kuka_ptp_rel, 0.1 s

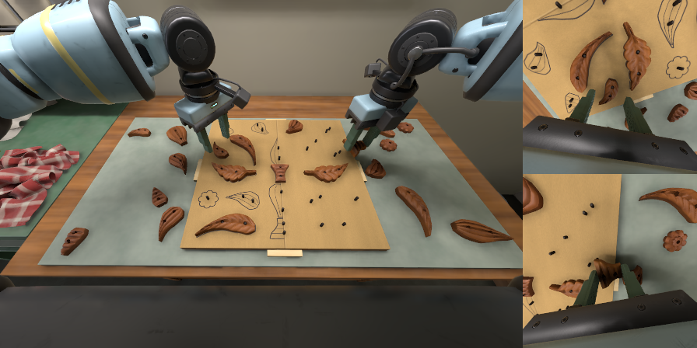R joints 149 44 -114 102 -74 80 38, 529 -239 75, 1 0 -100, 26 -96 1, 40. L joints 132 28 -91 94 97 -92 -60, 539 111 76, 0 0 -100, -81 59 0, 52. Torso joints 295. Base. Head 0 55. Camera 220 0 384, 57 0 -82, 0 -100 0

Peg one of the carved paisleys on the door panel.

R: PTP_REL {A1 -0.16, A2 -0.85, A3 1.44, A4 4.02, A5 -0.16, A6 -0.28, A7 -2.48}
R: GRIP(29.9)
L: PTP_REL {A1 -0.16, A2 2.41, A3 0.22, A4 1.56, A5 -0.25, A6 -0.17, A7 -0.17}
